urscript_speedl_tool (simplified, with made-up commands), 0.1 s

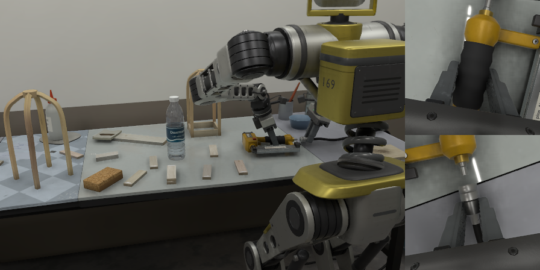R 390 513 1423, -31 95 7, -9 -10 99, 19. L 257 518 1413, 36 92 13, 7 11 -99, 37. Base. Camera 539, -1 33 94, 100 2 0

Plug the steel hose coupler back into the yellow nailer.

right: speedl(in_tool([0.033, -0.004, 0.011, -0.08, 0.02, -0.02]), a=5)
right: rq_move(255)
left: speedl(in_tool([0.000, 0.000, 0.000, 0.00, 0.00, 0.00]), a=5)
left: rq_move(254)
set_base([0.000, 0.000, 0.00])
